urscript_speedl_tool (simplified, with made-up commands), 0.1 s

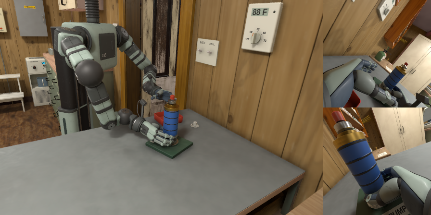R 50 417 762, 93 31 20, 21 0 -98, 51, tips 13 9 105, 18 72 106, 3 74 105, -11 73 102. L 21 333 943, -19 3 -98, -98 1 19, 81, tips 13 10 103, 18 -89 104, 3 -89 105, -11 -90 102. Base. Camera 470, 2 37 93, 100 -4 0

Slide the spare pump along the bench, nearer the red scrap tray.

right: speedl(in_tool([0.002, 0.001, 0.005, 0.00, 0.00, 0.00]), a=5)
right: rq_move(140)
right: set_thumb([0.000, -0.061, 0.020])
right: set_index([0.005, 0.047, 0.010])
right: set_middle([-0.005, 0.030, 0.001])
right: set_ring([0.001, 0.017, -0.002])
left: speedl(in_tool([0.000, 0.000, 0.000, 0.00, 0.00, 0.00]), a=5)
left: rq_move(0)
left: set_thumb([0.000, 0.000, 0.000])
left: set_index([0.000, 0.000, 0.000])
left: set_middle([0.000, 0.000, 0.000])
left: set_ring([0.000, 0.000, 0.000])
set_base([0.000, 0.000, 0.00])
